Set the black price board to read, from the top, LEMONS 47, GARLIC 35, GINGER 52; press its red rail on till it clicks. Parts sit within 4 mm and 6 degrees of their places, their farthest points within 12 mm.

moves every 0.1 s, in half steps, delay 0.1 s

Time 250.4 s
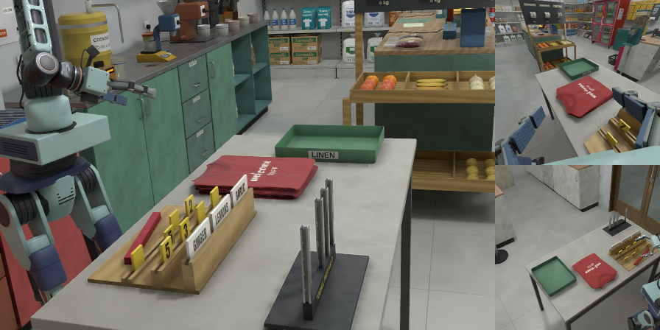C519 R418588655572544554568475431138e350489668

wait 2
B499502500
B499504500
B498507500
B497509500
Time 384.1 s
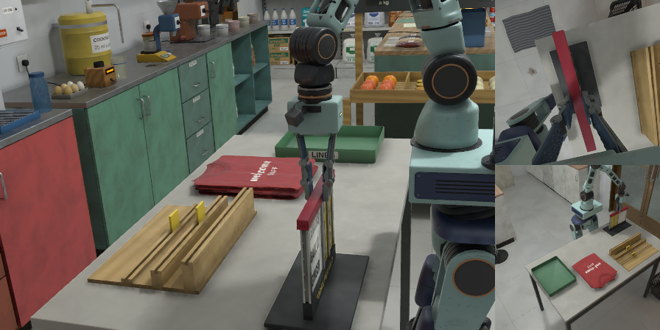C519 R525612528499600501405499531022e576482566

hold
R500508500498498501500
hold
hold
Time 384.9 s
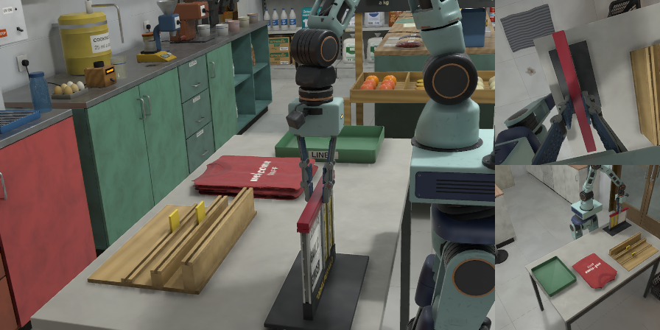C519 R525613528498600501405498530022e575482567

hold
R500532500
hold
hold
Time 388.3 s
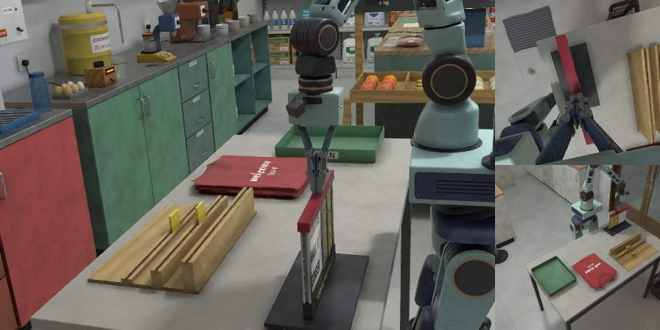C519 R525608528498600500405498530000e580481566

R500512500
R500512500
hold
hold
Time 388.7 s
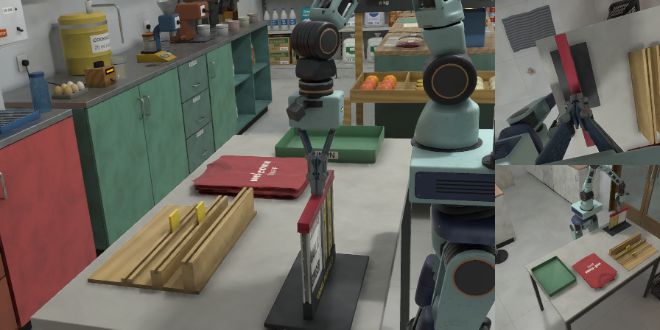C519 R525609528498600501405498530000e579481566

R500520500
R500530500
R500538500
R500546500
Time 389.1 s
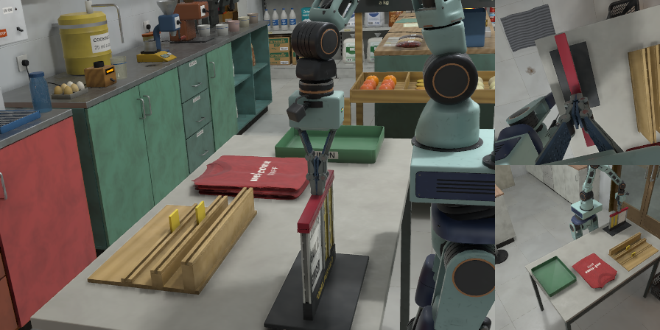C519 R525609528498600502405497530000e577481566

R500554500
R493504497500500500500
hold
hold
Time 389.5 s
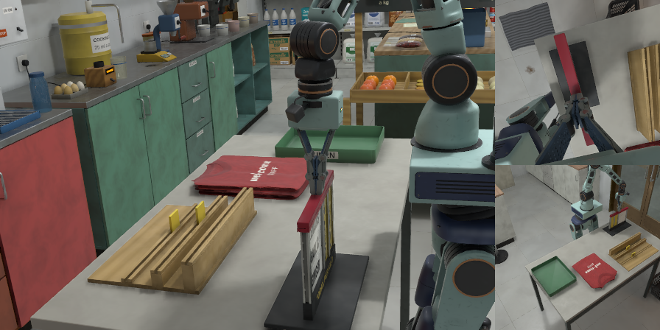C519 R524609527498600503405497530000e578482566

hold
hold
R503504501
R507500503499500498500
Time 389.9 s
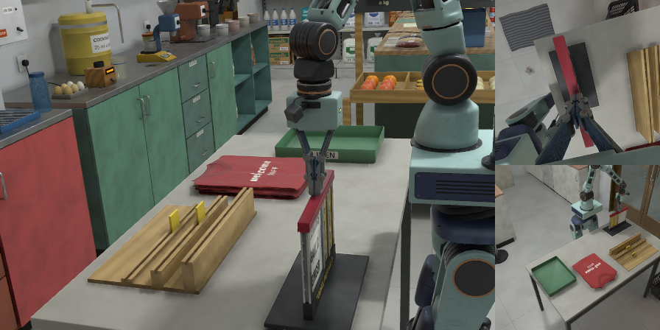C519 R524609527498600502405497530000e578481566

R511498505496500498532
hold
hold
R500500500
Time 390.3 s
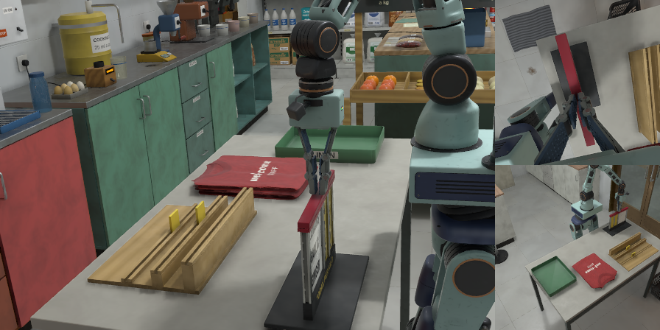C519 R525609528499600501405498530018e580481566

hold
hold
R500502500
R500510500
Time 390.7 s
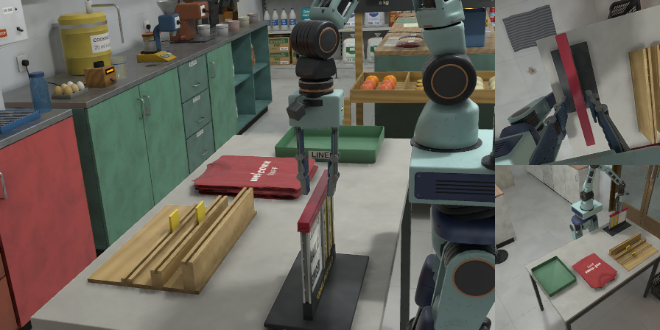C519 R525609528499600501405498530038e580481566

R500520500
R500522500
R500518500
R500512500
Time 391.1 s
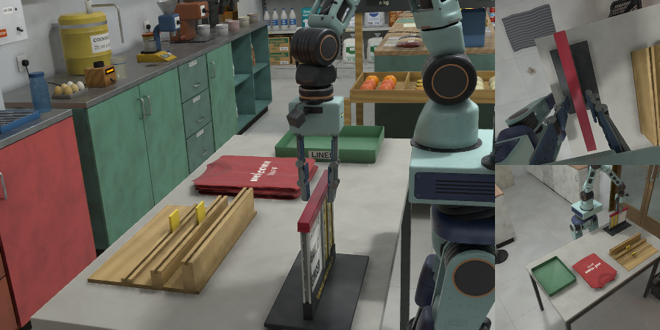C519 R525613528499600501405499530038e576482566

hold
hold
R500500500500500500462
hold
hold
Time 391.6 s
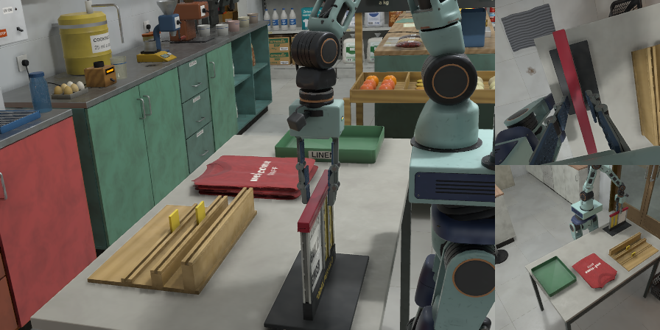C519 R525614528499600501405498530035e575482566

hold
hold
hold
hold
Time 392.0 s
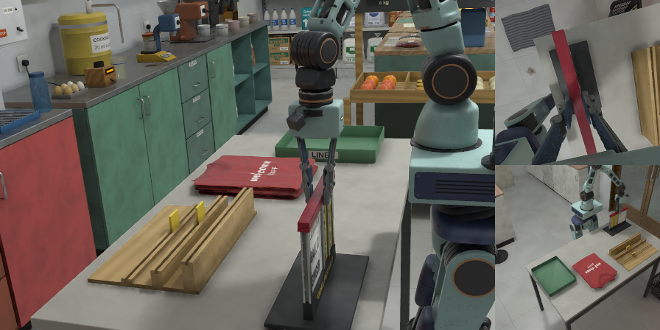C519 R525614528499600501405498530022e575482566

hold
R502496499
R502494499
R502494499
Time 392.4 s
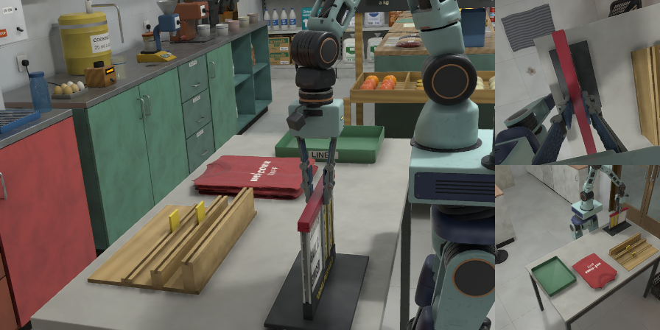C519 R525613528499600501405498530021e576482566

hold
hold
hold
R500492500
R502484499
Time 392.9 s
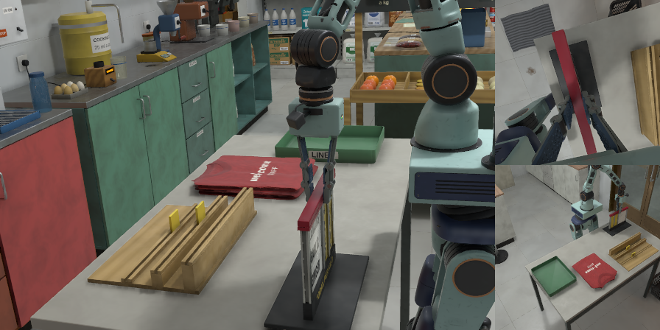C519 R525612528499600501405499530021e576482566

R501482502
R501486502
R500492500
R499496498
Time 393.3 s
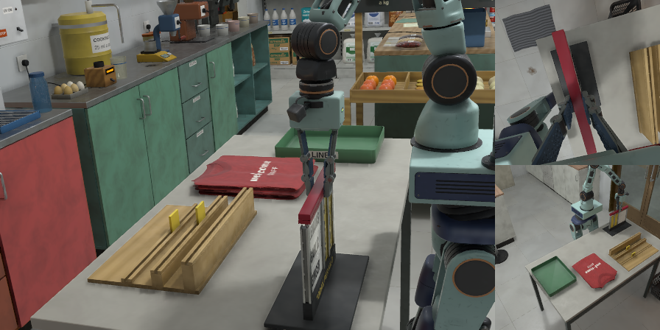C519 R525609528499600501405499530021e580481566

hold
hold
R498506501
R497510502
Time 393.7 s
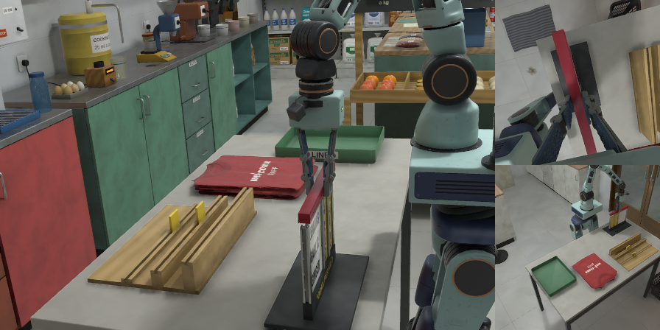C519 R525610528499600501405499530021e579481566

R497512502
R498510501499500503500
R500506500
hold
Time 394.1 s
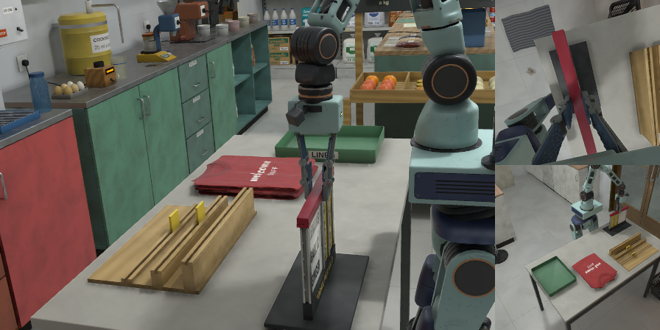C519 R525612528498600501405498530021e577481566

hold
R500504500
R500508500
R501510502
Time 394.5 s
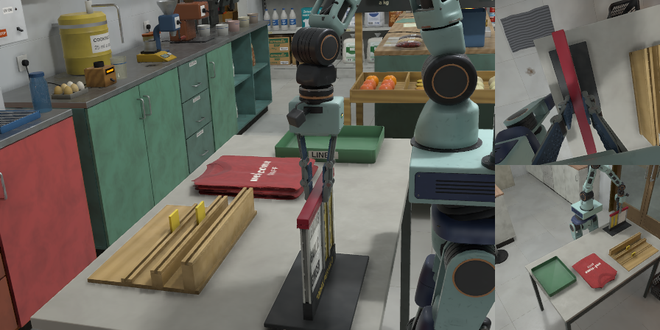C519 R525613528498600501405497530021e577482566

R499508503
R500508500498502501500
R500508500
R500508500500500500500
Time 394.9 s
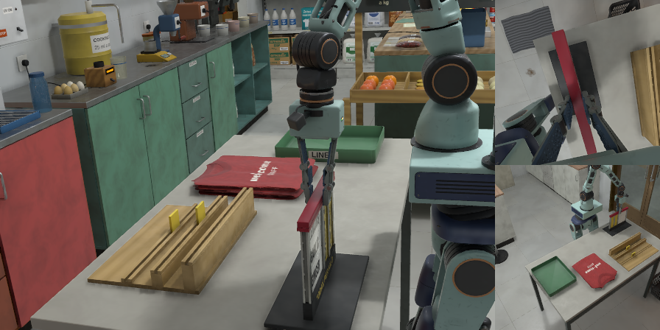C519 R525614529498600499405498530021e575482567

hold
hold
R500510500
R500516500
R500520500
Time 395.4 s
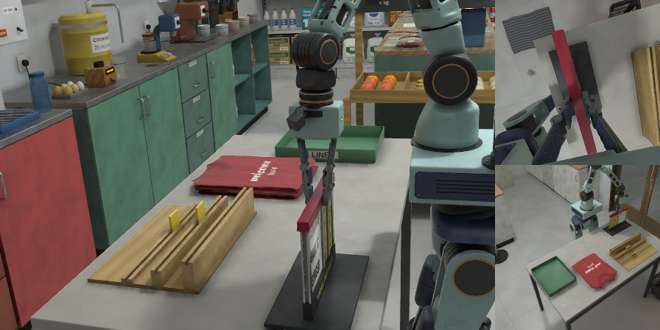C519 R525614528498600499405498530021e575482567

R500522500
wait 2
R497514499
R497508499
R497502499
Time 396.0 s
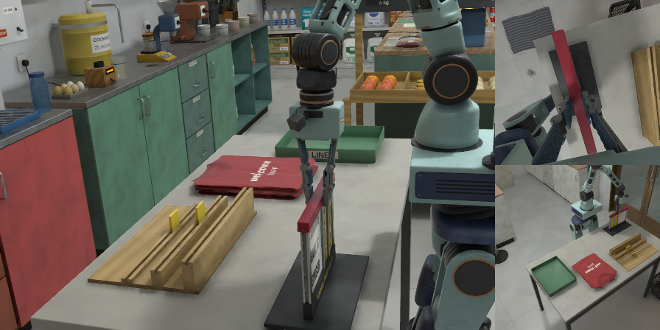C519 R525615529498600499405498530021e575482566

R497496499
hold
hold
R497496499500500500529
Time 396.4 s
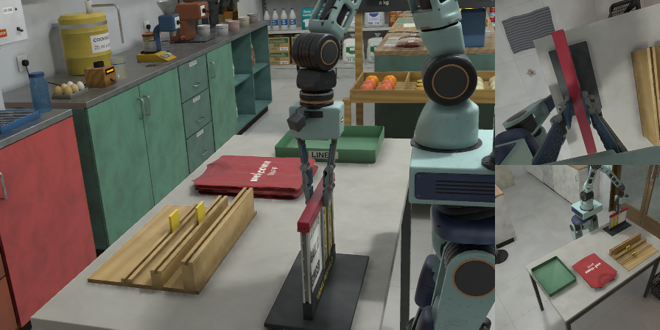C519 R525615529498600499405498530021e576482566

hold
hold
hold
hold
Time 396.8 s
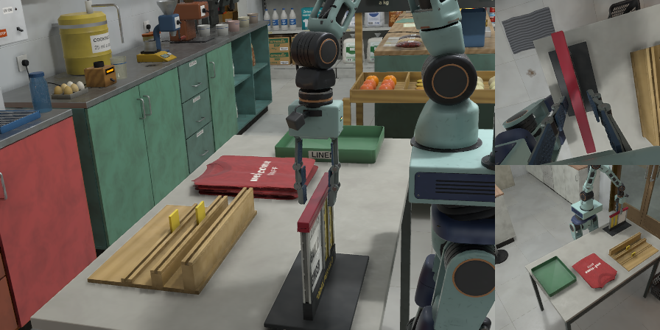C519 R525614528498600499405498530051e576482566

hold
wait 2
Re503496491
hold
Re509498484
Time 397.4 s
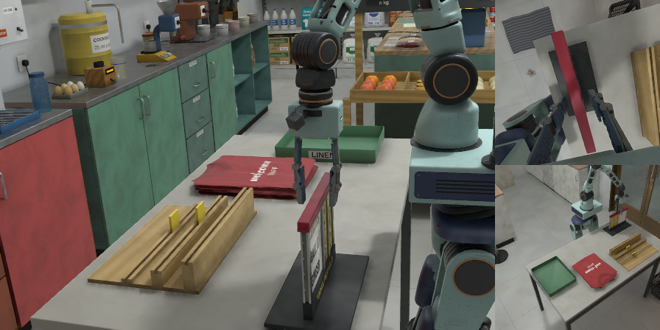C519 R525614528498600499405498530051e576481565

R501500502
R502490499
R501476502
R498456501
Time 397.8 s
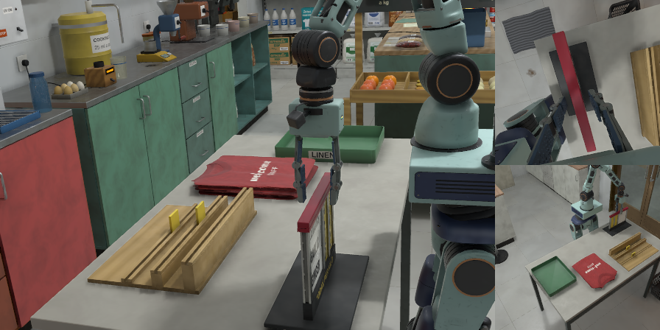C519 R525612529498600499405498530051e580481564

R498438501
R495432521
R491438547
R483458572
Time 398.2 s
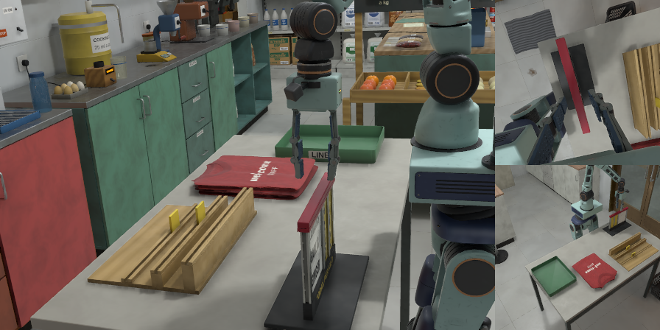C519 R524598533497600499405498531051e592479563

R479480587503500501500
R478492595
R479496594
R481496583
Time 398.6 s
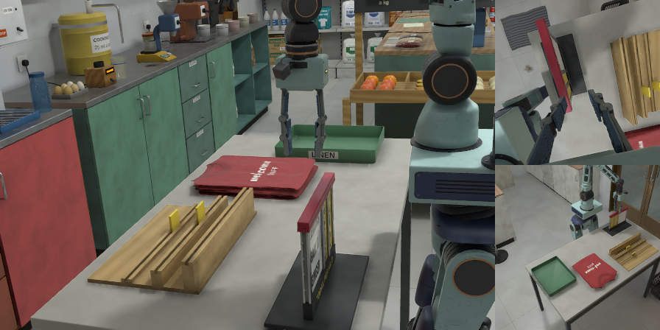C519 R520594553497600499405498531051e595478564

R484496569
R488498549
R493498532
R497498517
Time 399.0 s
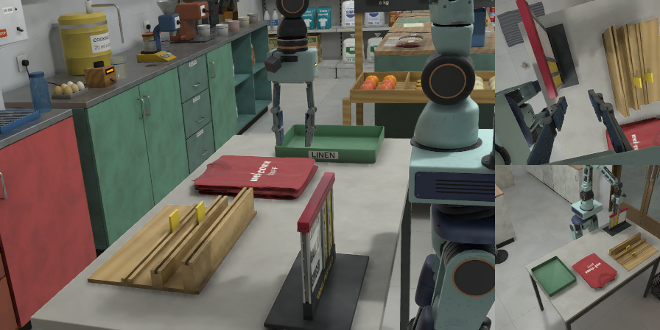C519 R517594565497600499405498531051e594479566

hold
hold
hold
hold
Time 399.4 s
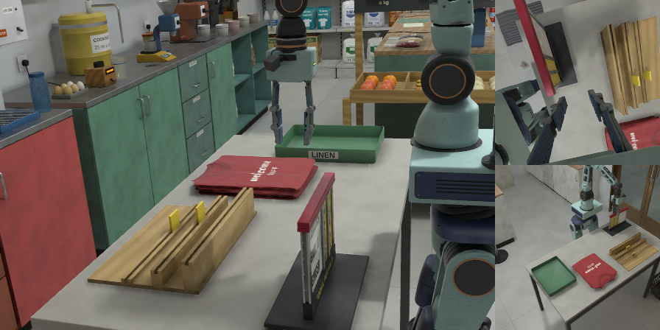C519 R517594565497600500405497531051e594479566

hold
hold
hold
hold
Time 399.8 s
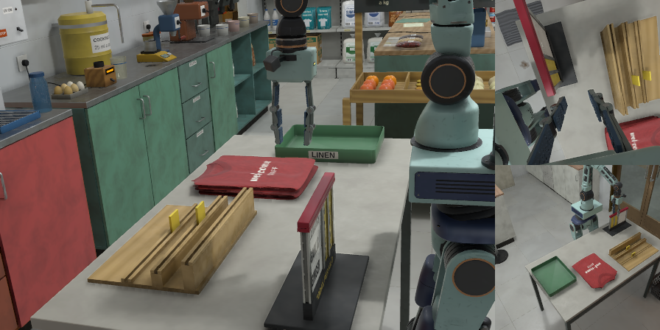C519 R517594565497600500405497531051e594479566

hold
hold
hold
hold
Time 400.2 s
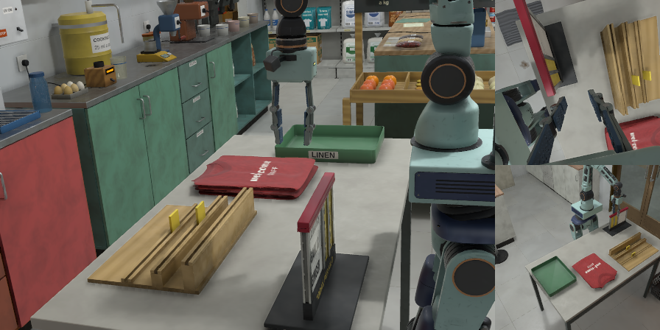C519 R517594565497600500405497531051e594479566

done
